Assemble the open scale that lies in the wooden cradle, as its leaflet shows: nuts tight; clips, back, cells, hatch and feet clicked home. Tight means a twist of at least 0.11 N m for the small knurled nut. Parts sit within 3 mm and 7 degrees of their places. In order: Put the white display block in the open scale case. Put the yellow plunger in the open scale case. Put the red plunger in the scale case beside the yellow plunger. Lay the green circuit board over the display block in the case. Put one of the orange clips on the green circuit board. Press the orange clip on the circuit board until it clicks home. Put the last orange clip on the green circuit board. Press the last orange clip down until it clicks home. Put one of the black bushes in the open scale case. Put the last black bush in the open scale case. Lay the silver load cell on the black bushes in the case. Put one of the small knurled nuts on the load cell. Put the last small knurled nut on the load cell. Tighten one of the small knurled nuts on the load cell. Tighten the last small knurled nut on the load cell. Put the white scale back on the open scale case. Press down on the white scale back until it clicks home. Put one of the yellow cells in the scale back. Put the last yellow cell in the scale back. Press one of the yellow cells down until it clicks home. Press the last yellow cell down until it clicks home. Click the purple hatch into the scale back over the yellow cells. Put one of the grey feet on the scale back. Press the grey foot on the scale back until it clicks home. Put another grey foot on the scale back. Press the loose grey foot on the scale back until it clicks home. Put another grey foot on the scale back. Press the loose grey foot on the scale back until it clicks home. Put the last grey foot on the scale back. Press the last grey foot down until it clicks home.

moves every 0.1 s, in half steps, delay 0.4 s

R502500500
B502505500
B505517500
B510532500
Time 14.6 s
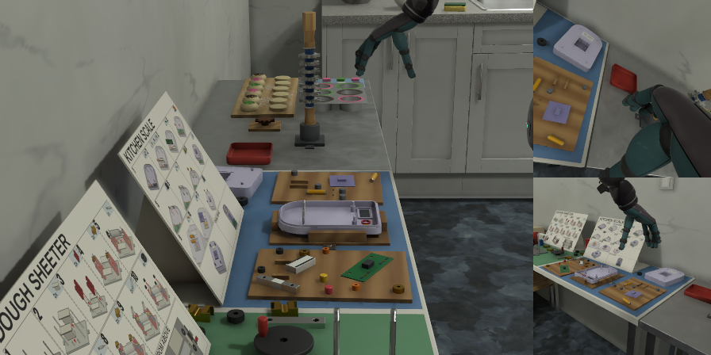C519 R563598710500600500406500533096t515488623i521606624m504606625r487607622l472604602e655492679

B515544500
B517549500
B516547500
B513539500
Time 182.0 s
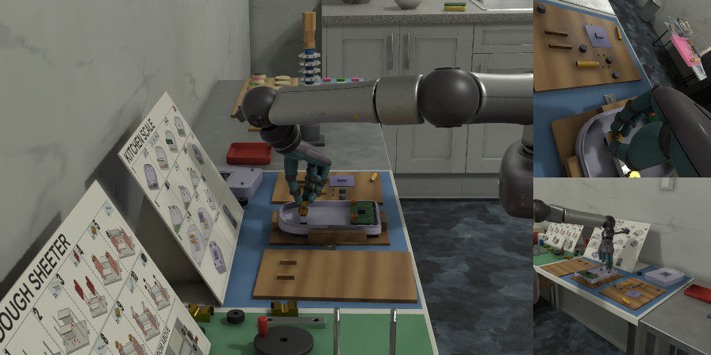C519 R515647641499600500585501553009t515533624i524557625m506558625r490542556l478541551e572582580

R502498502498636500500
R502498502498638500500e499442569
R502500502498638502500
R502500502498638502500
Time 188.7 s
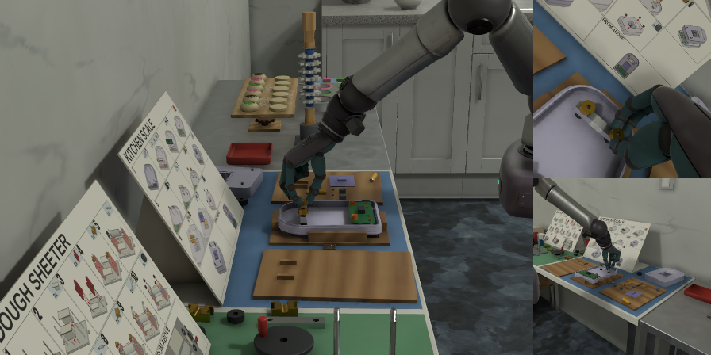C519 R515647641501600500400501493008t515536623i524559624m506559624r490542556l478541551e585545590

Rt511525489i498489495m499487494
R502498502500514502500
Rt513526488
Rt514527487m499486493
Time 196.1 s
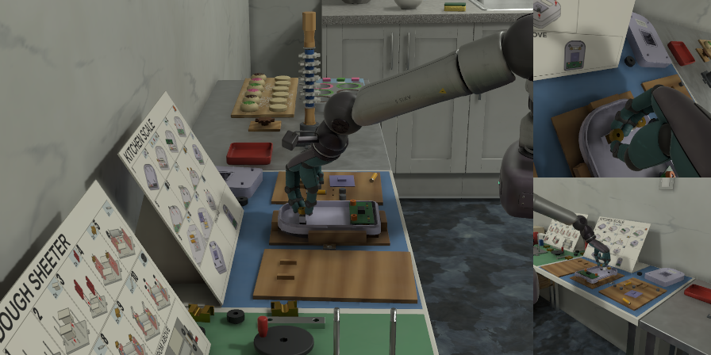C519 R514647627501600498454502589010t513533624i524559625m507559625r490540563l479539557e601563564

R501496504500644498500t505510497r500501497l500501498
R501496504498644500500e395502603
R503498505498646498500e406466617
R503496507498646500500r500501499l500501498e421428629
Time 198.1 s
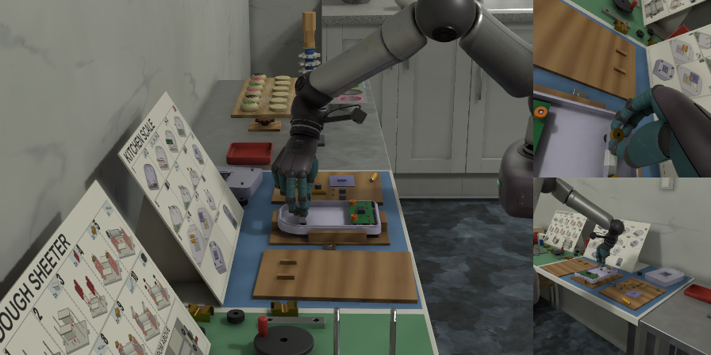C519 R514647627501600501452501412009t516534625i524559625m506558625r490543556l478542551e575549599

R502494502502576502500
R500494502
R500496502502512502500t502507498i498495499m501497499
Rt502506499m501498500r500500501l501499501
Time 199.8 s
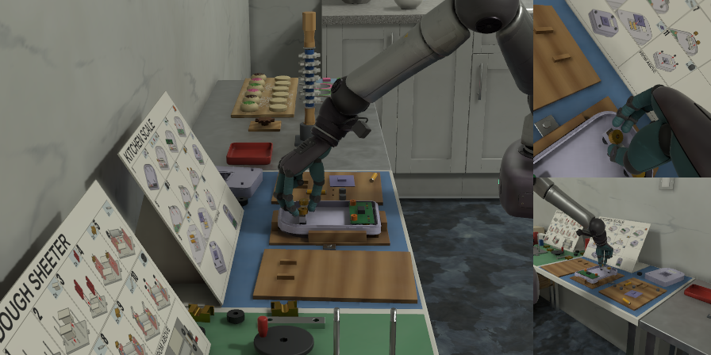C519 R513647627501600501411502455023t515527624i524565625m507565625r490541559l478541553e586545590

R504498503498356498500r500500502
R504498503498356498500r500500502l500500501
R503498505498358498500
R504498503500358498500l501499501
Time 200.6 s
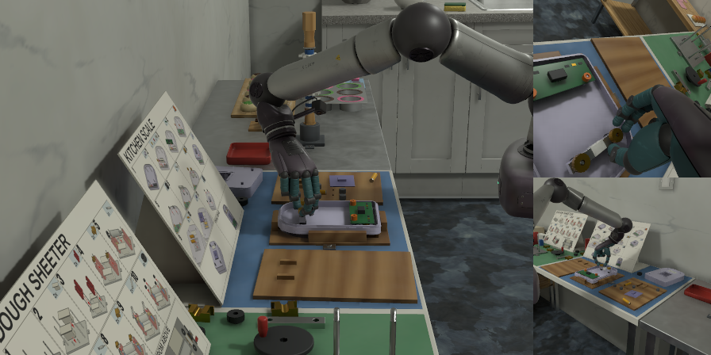C519 R513647627499600501553501415023t515528624i524566625m507565625r490540566l478540559e565560606

R502498500500356500500
R502498500500356500500e567502399
R502498500502356498500e586518380
R502498500502356500500e602542366
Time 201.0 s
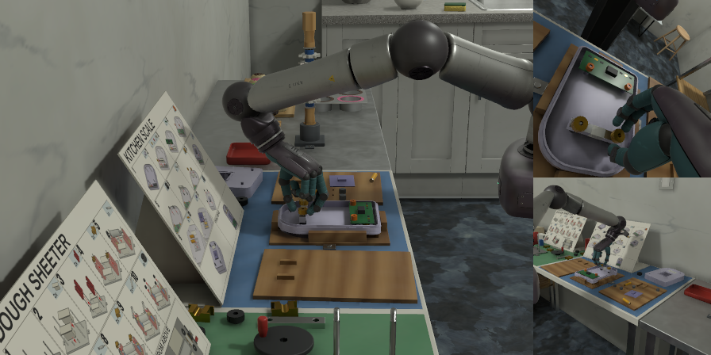C519 R514647627499600500598501482023t515528624i524566625m507565625r490540566l479539559e564566600

R502498500502356500500e614558366
R502494500502356502500e620546385
R500494500502356502500
R502494502501356504500
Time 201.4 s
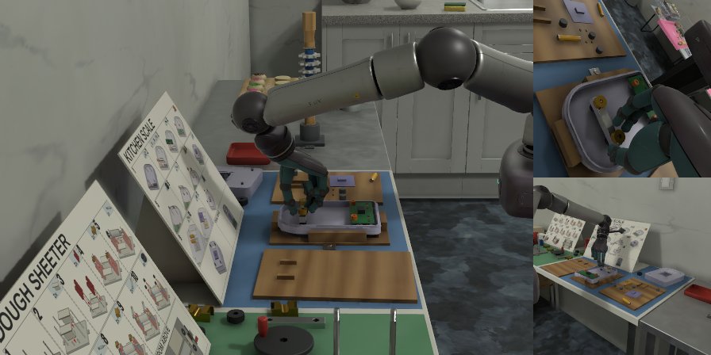C519 R513647627499600498580501560023t515528624i524566625m507565625r490540566l479539559e574567584

R504494503501358504500
R506496503501362504500
R506500503501368504500
R504498503501394504500
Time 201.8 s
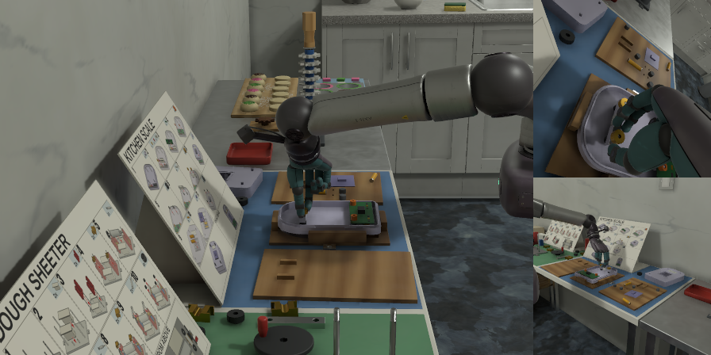C519 R513647627501600498510502599022t515528624i524566625m507565625r490540566l479539559e592573565

R504494503501436506500
Rm500501501
hold
R502496500
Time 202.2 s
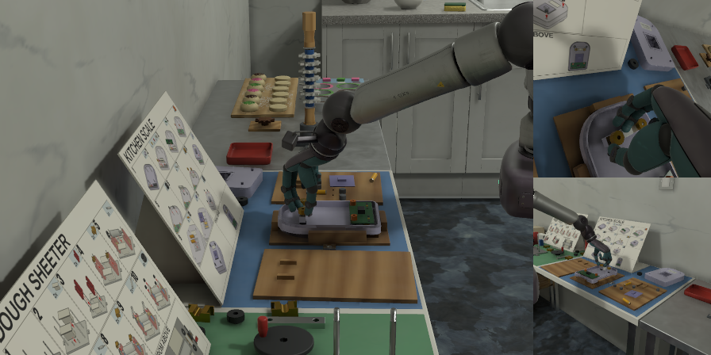C519 R513647627503600499435503576023t515528624i524566625m507565625r490540566l479539559e600551572

R502498500500500500500
hold
hold
Rt500504500i500495500m500494500
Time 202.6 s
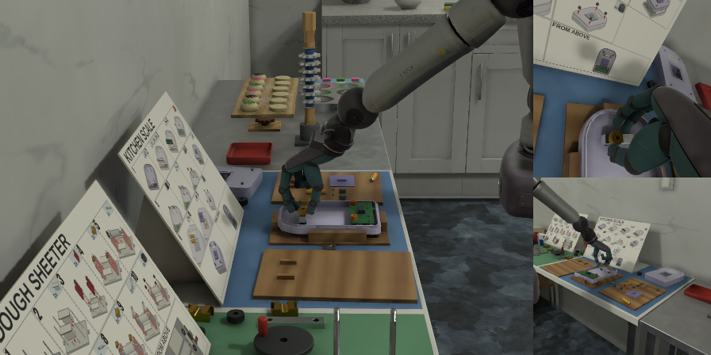C519 R513647627501600500416501555023t515528624i524566625m507566625r490540566l479539559e599538584

R504498501
R506500501t500504500i500495500m500494499
R506500501500506500500t500499500i500495500m500494500
R506502503498538500500t500498500i500495500m500495500
R504500503500574500500i500494500m499500500
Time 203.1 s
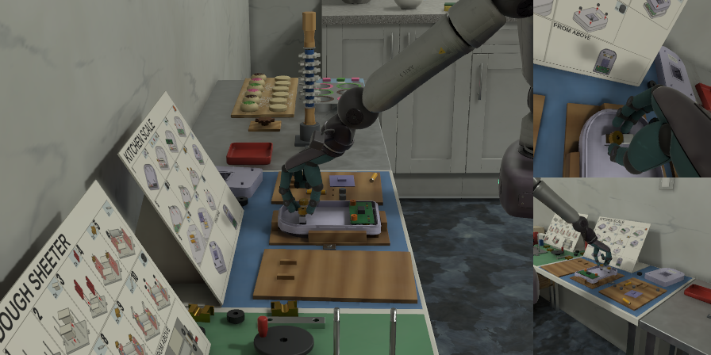C519 R513647627501600500416501555018t515529624i524563625m507563626r490540566l479539559e599538584

R502498498500606500500t500501500i500497500m500499499
R501496496502626502500t501506499i499498499m500497499r500500499
R500496498502638502500t501510498i499497498m500494498r500500497l500500497
R502496500502642500500
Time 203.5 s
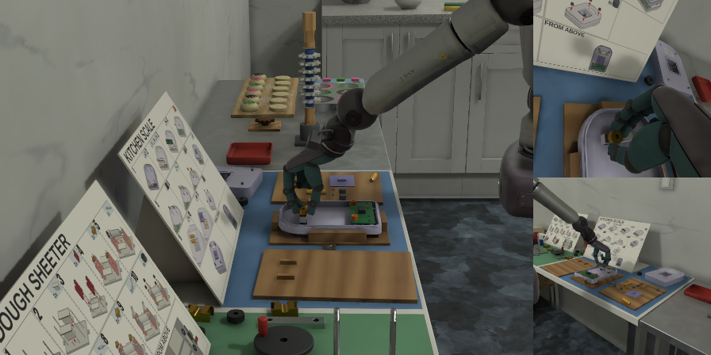C519 R514647627501600499423501564013t515529624i524558626m507556626r490540566l479539559e600541581

R502496500502644500500r500500497l501500497
R504496501500644498500r500500497l501501497
R502496502500644500500i499496499m499494497
R502496502498644500500r500500497l500500498
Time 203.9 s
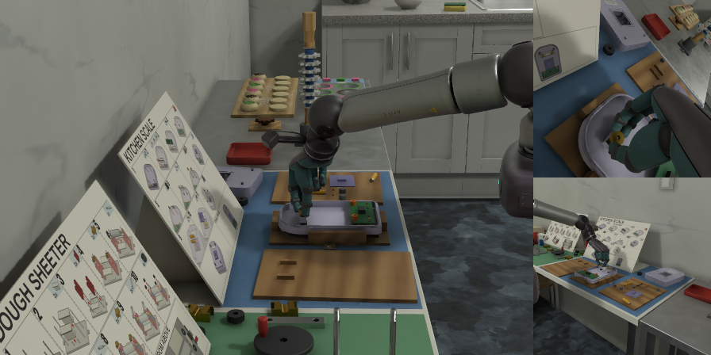C519 R514647627500600499484501599010t514531624i524556625m507557626r490540564l479539558e599569563

R502496502498644500500r499500497l500500498
R502498502496644499500e407470615
R502498502496644499500e421434627
R501496504496644499500r500501498l500501499e440406634
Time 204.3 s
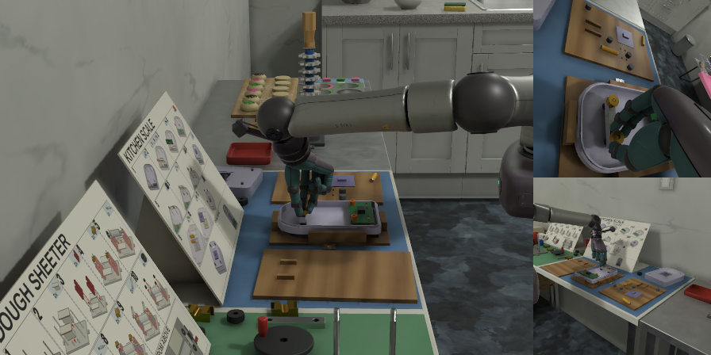C519 R514647627499600500562501579010t515532624i524556625m506557626r491540561l479540554e583581569

R500494502496644499500e461398631
R500494502498644502500e479410606
R500494500498644502500i499497499r500501499l500501499
R500496500498644502500
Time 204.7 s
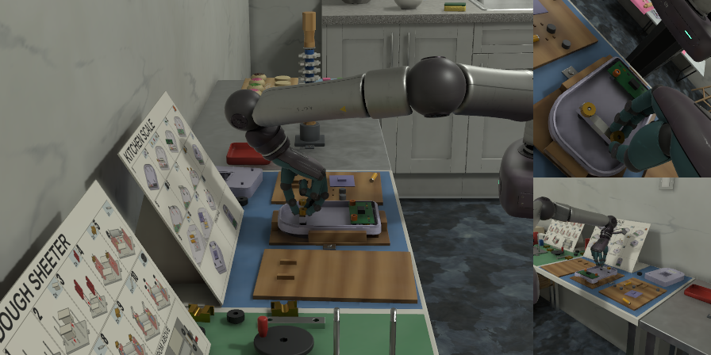C519 R514647627499600501600501508010t514531624i524556625m506556625r490540558l479540553e568579586

R498496500498646502500
R498496502497646504500r500502499
R498496502499646504500
R499496504499646504500
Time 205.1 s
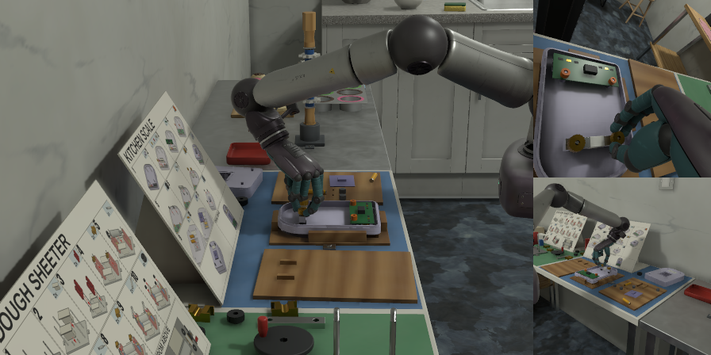C519 R515647627500600502574501432011t514531624i523555625m506560626r490541557l478541551e563564604

R499496504500644502500e562446453
R501496504500644502500
R501496504500644502500
R503496505500644502500t500509498i499495498m500496499e589468423
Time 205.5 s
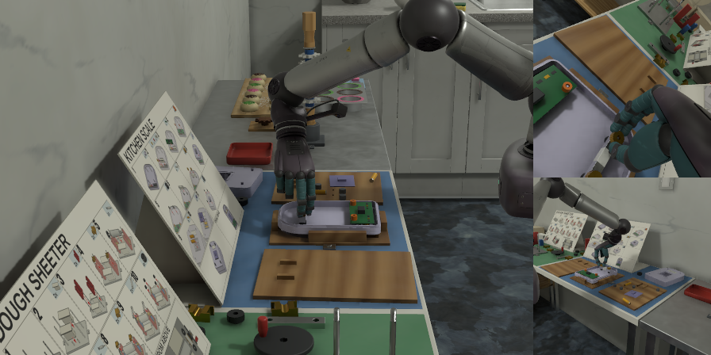C519 R514647626501600501500501400012t514531624i523555625m506560627r490543556l478542551e568555605

R505496505500642500500
R506498503500640500500
R504496503502614502500
R503496505501572504500e545490471
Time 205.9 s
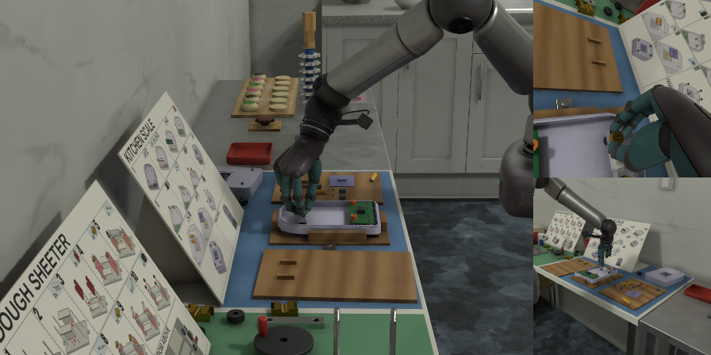C519 R514647626501600500426501433010t515531624i523556625m506556625r490543556l478542551e579546596

R501496504
hold
R502498502
hold
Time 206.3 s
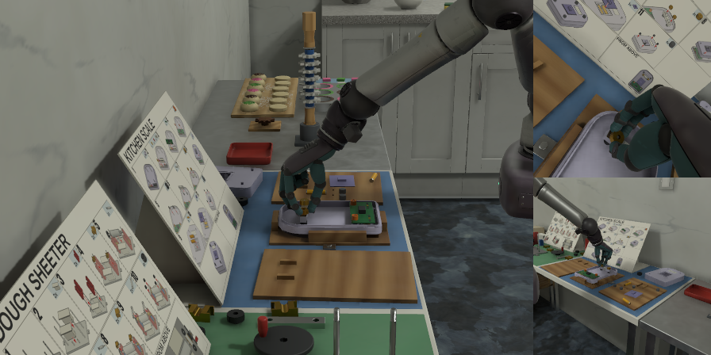C519 R514647627501600499400501501010t514532624i524556625m506557626r490543556l478542551e593543584

Rt500506499i499496499m500496499
Rt500502500i500499500m500499500
R502498502500498498500t500499500i500501500m500501500
Rt500497500i500503500m500503500
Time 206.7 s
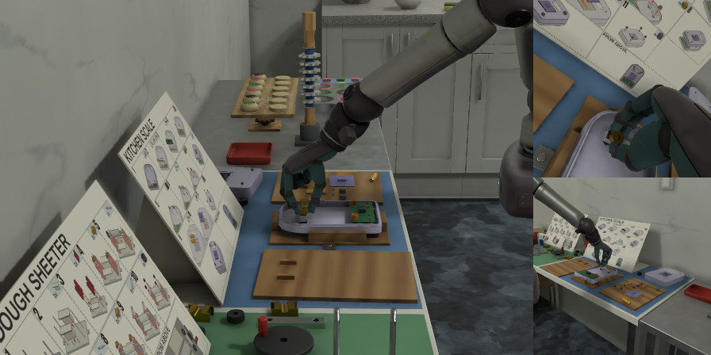C519 R514647627500600500401500510010t514532624i524556625m506557626r490543556l478542551e596542583

Rt500495499i500505499m500505499
Rt500494499i500509499m500508499r500498504l500498504
R502500500t501499500m500506499l500499503
Ri500504500r500498507l501498506
R504500501500492500500r500500504e497506495
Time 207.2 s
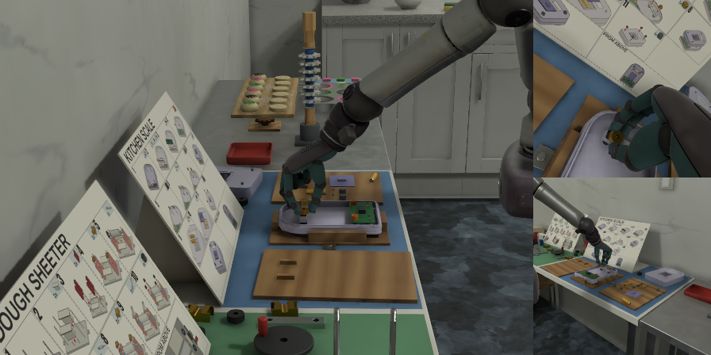C519 R514646627500600500400500510013t514530625i524558626m506559627r490543556l478542551e596542583

R504500501500458500500r500500504l501499504e477512506
R502498502500418500500
R500498502500384500500r500500502l500500502e426514557
R500496502500366502500
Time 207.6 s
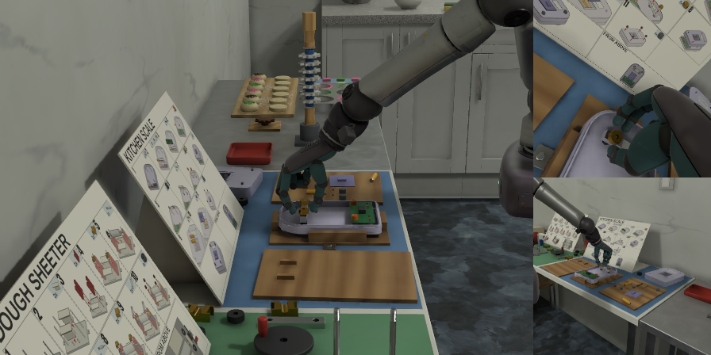C519 R514647627501600500400501510024t515527624i524566625m506566625r490541560l478540555e596542583

R502498502498358502500r500499501
R504496503498356502500e413536575
R504496503498356500500
R506498503498356500500
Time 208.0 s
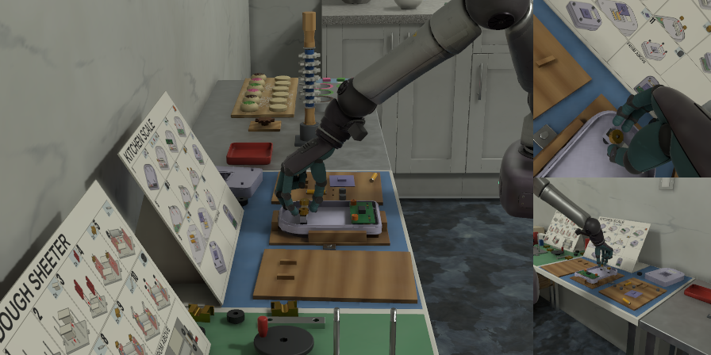C519 R514647627501600501404502473024t515528625i524566625m506566625r490541565l479539559e589543588

R506500503498354498500
R506498503498354498500
R504498503500356498500
R502498502500356498500
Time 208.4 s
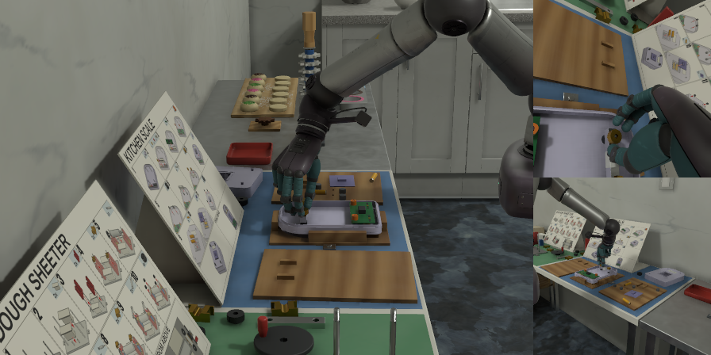C519 R513647627500600502454501411024t515528625i524566625m506566625r490540566l479539560e576548600

R502498502500356498500
R502498502500356498500e486552471
R502498500500358498500
R502498500500358498500
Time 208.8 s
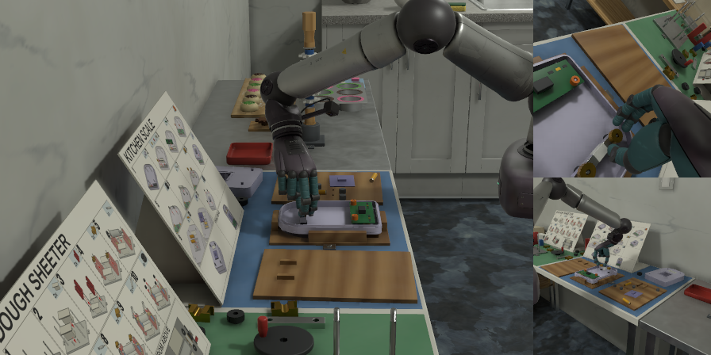C519 R514647627499600501536501407024t515528625i524566625m506566625r490540566l479539560e566557606

R502498500500358500500e533518422
R502498500500356500500
R502498500500356500500e570510392
R502498500502354498500e589524374
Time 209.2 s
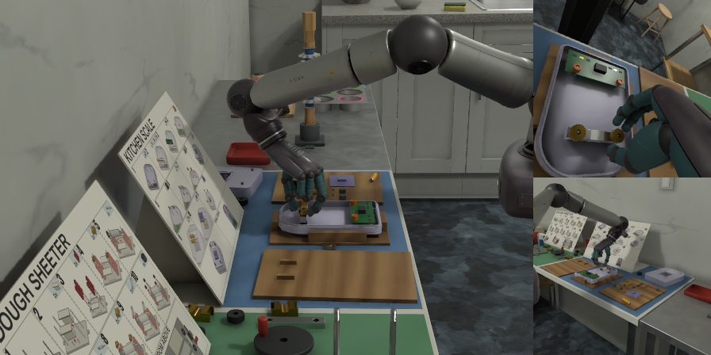C519 R514647627499600500593501464024t515528625i524566625m506566625r490540566l479539560e564565603

R502498500502356500500e605546363
R502496500502356500500e616560367
R502494500502356502500i500500501e621534392
R500494500502354502500e616506419
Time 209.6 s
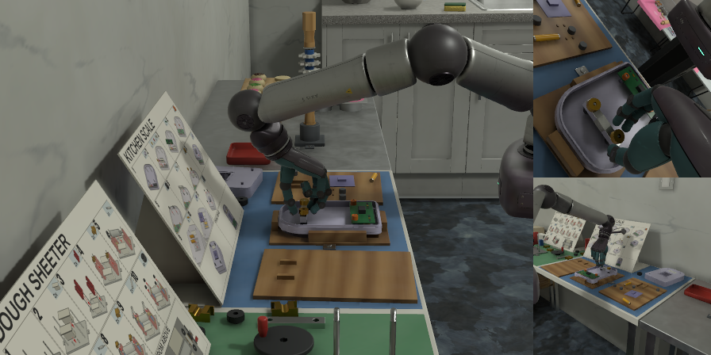C519 R514647627499600499590501544024t515528625i524566625m506566625r490540566l479539560e571566589

R502494502501354504500
R501496504501356504500
R505496505501368504500
R506498503501382504500
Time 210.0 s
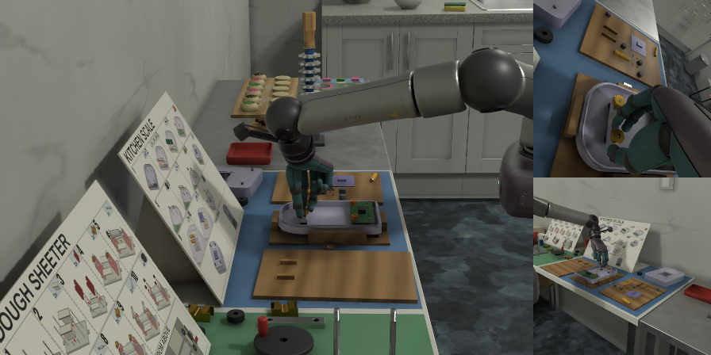C519 R514647627501600498528502596024t515528625i524566625m506566625r490540566l479539560e588573568

R506498503501398504500
R504496501501428504500
R502494500501460504500
hold
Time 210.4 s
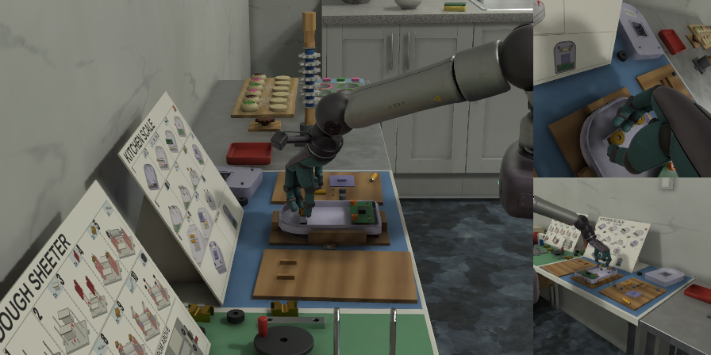C519 R514647627502600498449503586024t515528625i524566626m506566625r490540566l479539560e601560566

hold
hold
hold
Rt500505500i500494500m500495500
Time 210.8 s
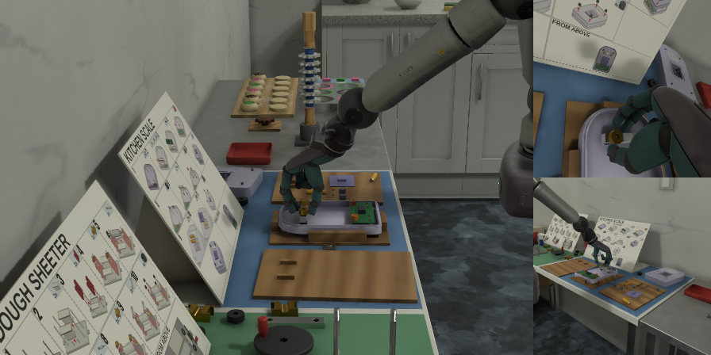C519 R514647627501600500415501553024t515528625i524566626m506566625r490540566l479539560e599538585

R504498501
Rt500505500i500493500m500495500
Rt500500499i500493500m500495500
Rt500499500i500493500m500495500
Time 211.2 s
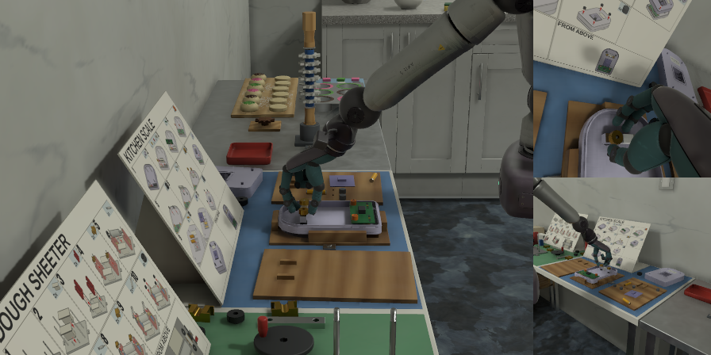C519 R514647627501600500414501551023t515528625i524566626m506566625r490540566l479539560e599537586

Ri499498499m500495500
Rt500502500i499496499m500499500
Rt501507498i499495498m500498498r500500499l500500499
Rt501508498r500500497l501500497
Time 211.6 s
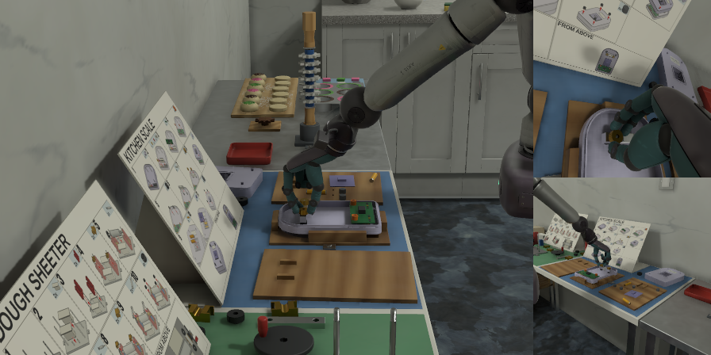C519 R514647627501600500414501552013t515531624i524558626m506559626r490540566l479539560e599537586

hold
Rr500500497l501500497
Rr500500497l500500497
R504500503500518500500t500506498i498495498m500497499
R504500503500552500500r499501498l500501498e518590400
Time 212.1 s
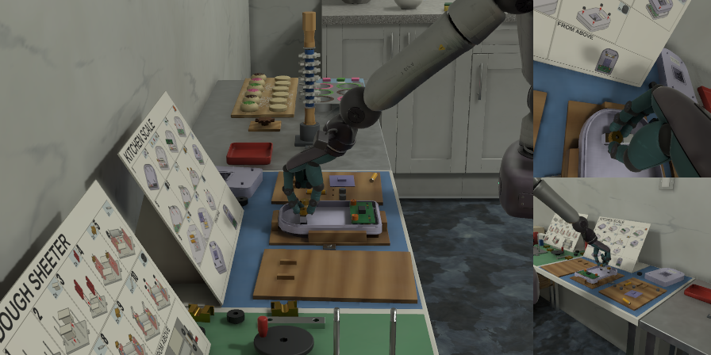C519 R514647627501600500414501552011t515531624i525556626m506558625r490540564l479539559e599537586

R504498501500586500500
R502496500500612500500t501507498i499494498r500501498l500501499
R502496500502630500500t501508498r500501498l500501498
R502496500502640500500r500501498
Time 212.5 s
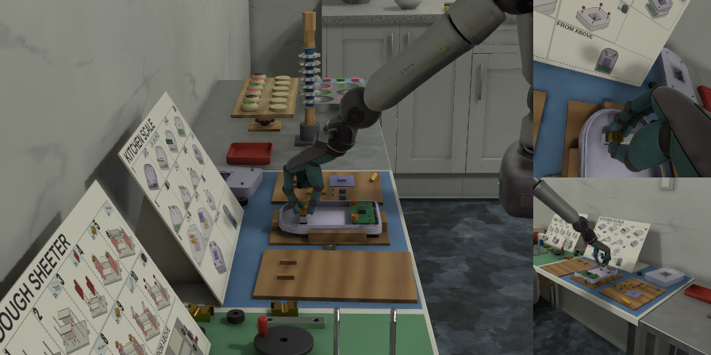C519 R514647627501600500416501554011t515532624i524556626m506558625r491540561l479539555e600538585

R502498500502644500500t502508498l500501498
R504498501502644500500t503508498m499496498r500501498
R504498503500644500500
R504498503500644498500
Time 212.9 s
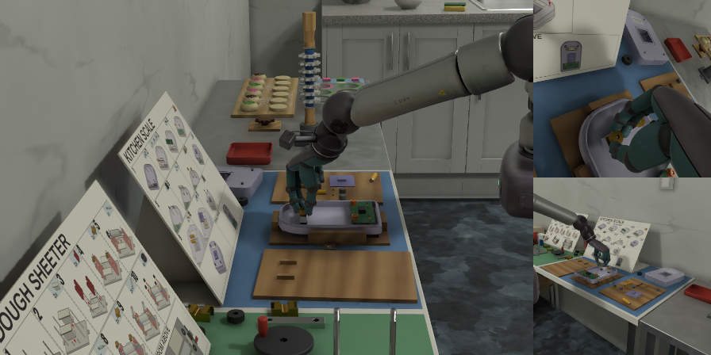C519 R514647627501600498458502591010t514532624i524556626m507558625r490541558l478540553e601563564

R502496502498646498500
R502496502498646498500
R501498504498646500500e411466615
R503498505498644500500t504508498m500497499r499501500e427426626
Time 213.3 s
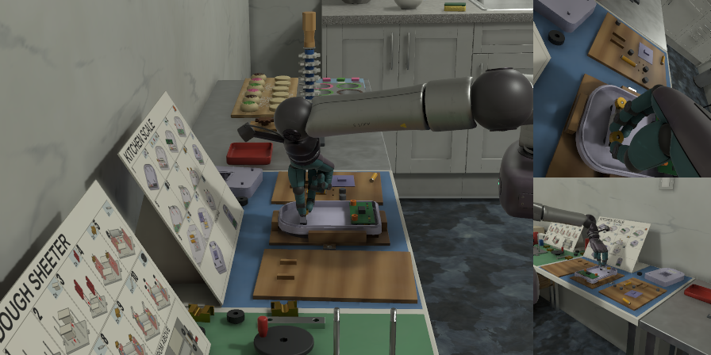C519 R514647627499600499538501593009t513532624i524555625m506557625r490542556l478541551e587580566

R501496504496644501500e444398633
R502496502496644501500e464398626
R500494500496646501500
R500496500498646502500
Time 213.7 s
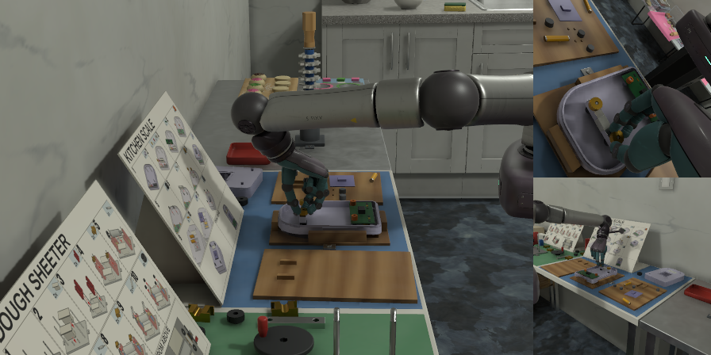C519 R514647627499600501594500534009t513532624i524555625m506557624r490542556l478541551e571582582

R500496500498646502500
R502496502498646502500
R502496502498646502500
R502496502498646502500
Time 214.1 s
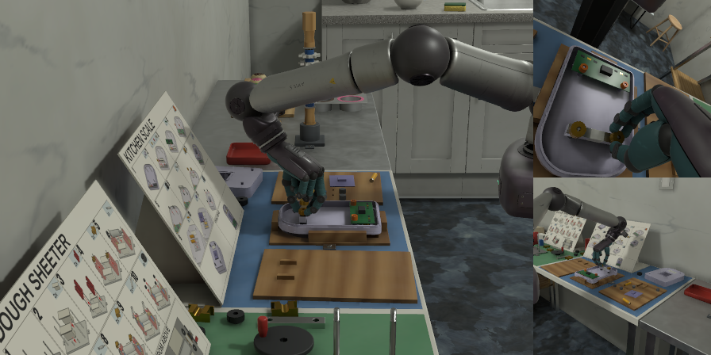C519 R514647627499600501589501454009t513532624i524555625m506557625r489543556l478541551e564566601

R501496504498646502500t505508498
R501496504499646504500
R501496504500648502500e577448439
R503496505502648502500
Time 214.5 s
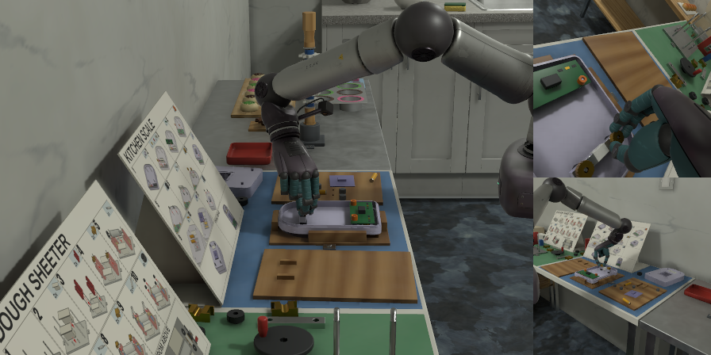C519 R514647627501600501525501403009t514532624i524555625m506557625r489543556l478541551e567557604

R503496505500646502500
R505496505502644502500e596480416
R505496505502640502500
R505496505501606504500e570486452
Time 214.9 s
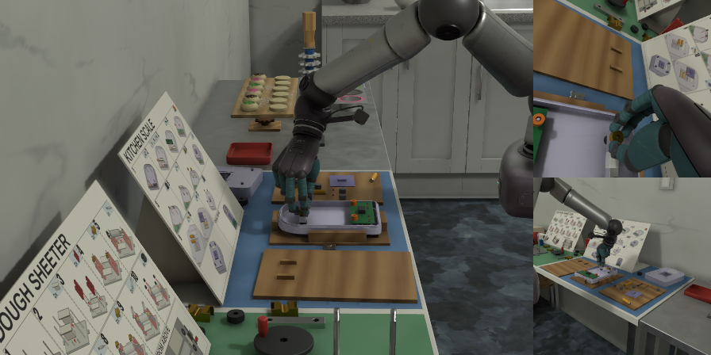C519 R514647627501600501446501416009t515532624i524555626m506557625r489543556l478541551e576548598

R505496505501562504500
R503496505
Rt501507498i498493498
hold
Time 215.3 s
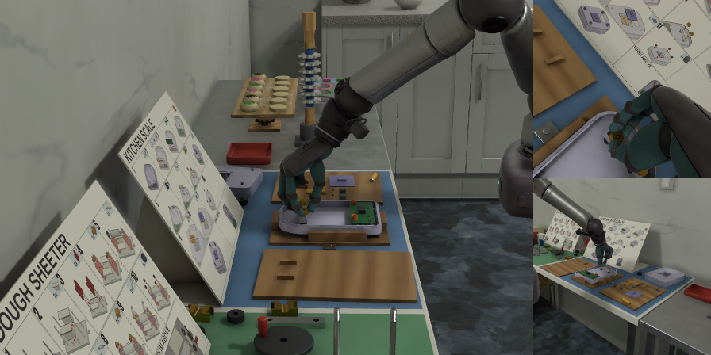C519 R514647627502600500401502483009t516533624i525556626m506557625r489543556l478541551e591544585

hold
Rt501504499i499496498m500498499
Rt500501500i500499500m500499500
Rt500498500i500502500m500502500
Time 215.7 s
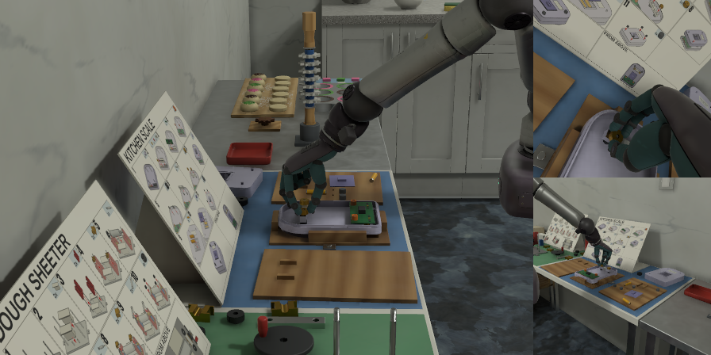C519 R514647627500600500400500510009t516533624i525556626m506557625r489543556l478541551e596543582

Rt500496500i500504500m500504500
R502498500t500494500i499509499m500507500r500499501l500499501
Rt500496500i500510499m500506500r500500503l500499504
Rt500499500i499506499r500499504l500499503
Ri499501500r501497504l501499505
R502498500500484500500r501497504l501499504e492508499
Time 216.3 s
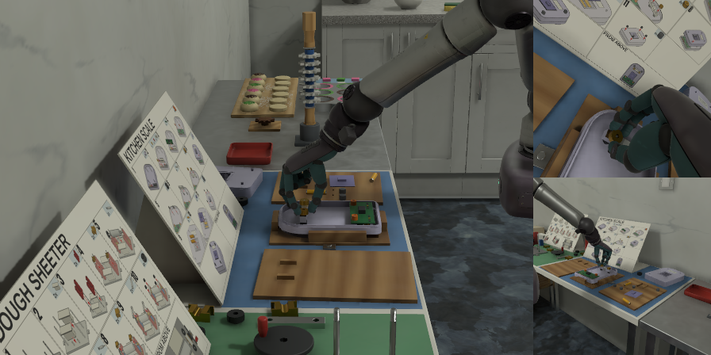C519 R514647627500600500400500510014t516531624i525559626m506560625r489543556l478541551e596542582

R502498500500446500500r500498503l501499504e467512515
R502498502500406500500i500499500m501500500r500500502
R502498502500376500500r500500502e419512566
R502498502498362500500
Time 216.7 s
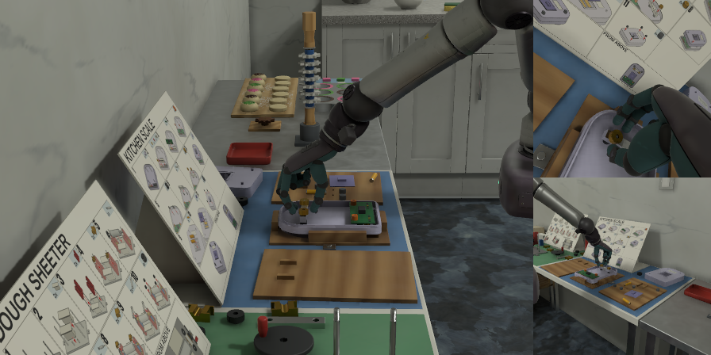C519 R514647627500600500401500510024t515527624i524567625m506565625r490541560l478540555e596542582

R502498502498356502500r500501502l500500501e408530579
R504498503498356500500
R506498503498354500500
R506498503498354500500
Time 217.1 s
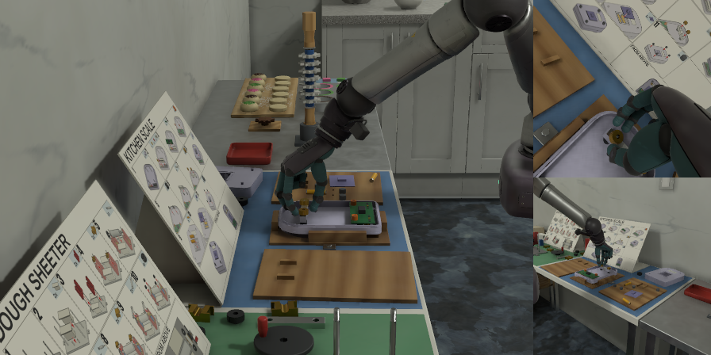C519 R514647627501600501405501468023t515527624i523566625m506565625r490539564l479539559e589544587

R505498505498354498500
R503498505498356498500e447562530
R504498503498356498500
R504498503498356498500
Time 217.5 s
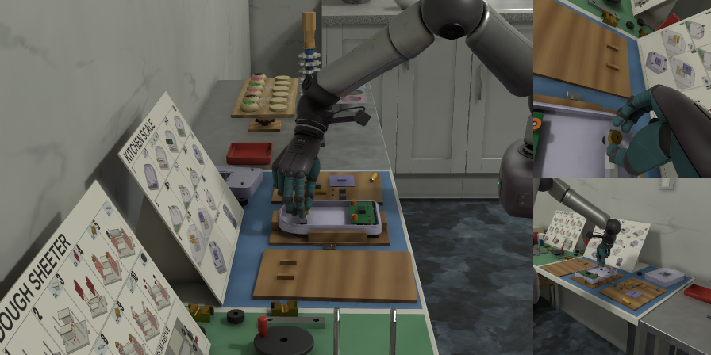C519 R514647627500600502460502408023t515527624i524566625m507565625r490540566l478539560e575549599

R502498500500356498500
R502498502500356498500
R502498500500356498500
R502498500500356498500e523526435
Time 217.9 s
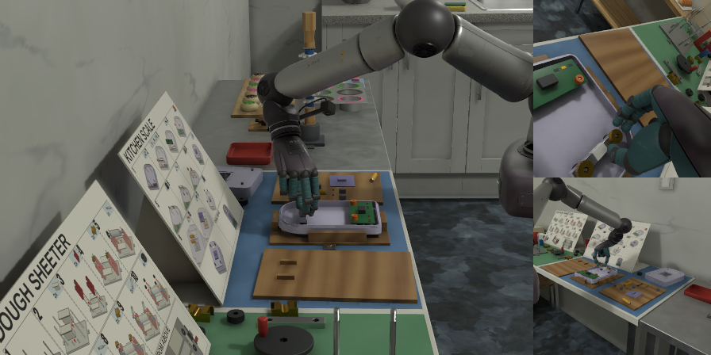C519 R514647627499600501542501409023t515527624i524566625m507565625r490540566l478539560e566558605

R502498500500356500500
R502498500500356500500e558504406
R502498500502354500500e577514385
R502498500502354500500e596534367
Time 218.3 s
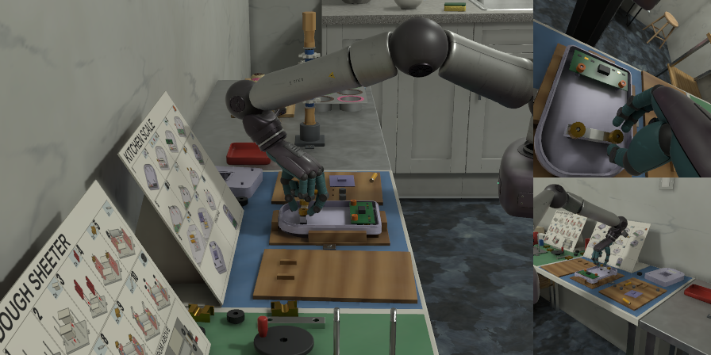C519 R514647627499600500595501470023t515527624i524566625m507565625r490540566l478539560e564565602

R502498500502354500500e611554362
R502494500502354500500e619554375
R495492503501354504500e618520405
R491492505501354506500i502495499e606464446
